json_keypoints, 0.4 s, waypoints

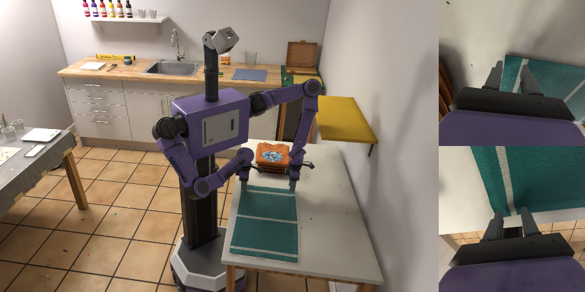R 140 146 39, -4 5 -100, 75 -66 -6, 39. L 287 360 39, 4 -4 -100, 76 -65 6, 39. Base. Camera 1148 -656 1094, -72 46 -53, 54 84 0
{"right": {"points": [144.5, 139.8, 159.3, 117.7, 165.4, 41.3, 162.2, 126.4, 37.7]}, "left": {"points": [281.9, 364.6, 159.2, 309.6, 340.6, 41.2, 264.7, 379.3, 37.7]}, "base": [0.0, 0.0, 0.000]}

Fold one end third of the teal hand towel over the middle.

{"right": {"points": [120.6, 158.8, 146.0, 95.3, 184.2, 27.7, 139.8, 145.2, 24.7]}, "left": {"points": [281.4, 366.0, 145.0, 309.3, 341.9, 27.0, 264.4, 380.6, 23.4]}}
